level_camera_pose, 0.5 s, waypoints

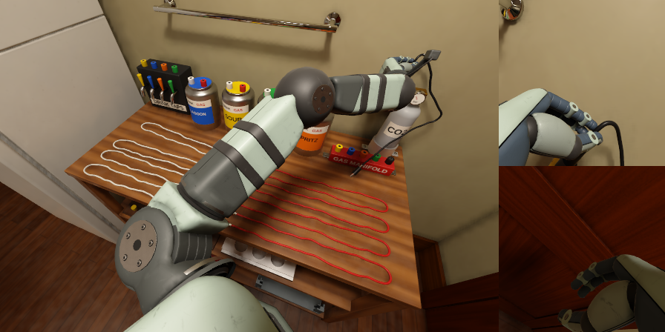R 585 293 -210, -1 100 -1, 85 0 -52, 26, tips 13 20 104, 20 58 105, 5 59 105, -8 34 56. L 445 261 581, 92 8 40, 40 0 -92, 4, tips 17 -32 105, 20 -48 106, 5 -48 105, -8 -35 50. Base. Head 52 50. Camera 582, 0 77 64, 100 0 0
R646573197499600499585500448026t500500500i500500500m500500500r500500500 L611565395592508540540500408004t500500500i500500500m500500500r500500500 B500500500 E500500

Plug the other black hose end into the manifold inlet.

L611564395592507540540500408026t495513499i500489499m500489500r500502506
